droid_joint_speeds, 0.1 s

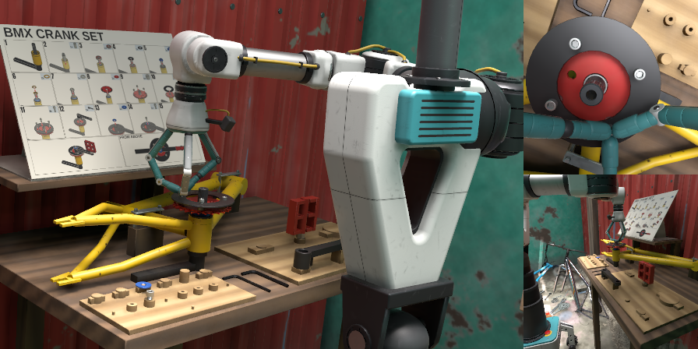R joints 95 24 -88 104 91 -92 -14, 573 -4 127, 0 0 -100, -6 100 0, 2, tips 0 -6 166, 7 4 167, -8 4 167. Torso joints 308. Base. Camera -675 800 531, 76 -61 -22, -60 -79 11

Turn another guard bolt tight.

[-0.02, 0.00, 0.02, 0.01, -0.02, -0.03, 2.02, 1.00, 0.000, 0.011, -0.002, -0.018, -0.018, -0.011, 0.000, 0.000, 0.000, 0.000, 0.000, 0.000, 0.00]
